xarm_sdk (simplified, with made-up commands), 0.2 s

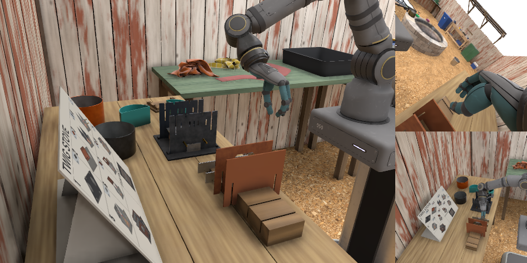R 445 86 237, -4 19 -98, -21 96 20, 20, tips 13 23 104, 18 55 105, 3 56 105. Base. Camera 880 679 497, -34 -85 -41, -93 36 3
arm.set_servo_cartesian([444.8, 86.4, 237.1, 168.7, 0.3, -167.7])
arm.set_gripper_position(214)
arm.move_thumb(12.7, 22.6, 104.4)
arm.move_index(17.8, 55.4, 105.0)
arm.move_middle(3.3, 55.6, 105.0)
base.move(0.0, 0.0, 0.0)

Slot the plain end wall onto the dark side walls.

arm.set_servo_cartesian([482.4, 104.7, 199.4, 169.8, 0.1, -176.0])
arm.set_gripper_position(213)
arm.move_thumb(12.9, 23.0, 103.7)
arm.move_index(17.3, 54.9, 105.0)
arm.move_middle(3.2, 56.0, 104.9)
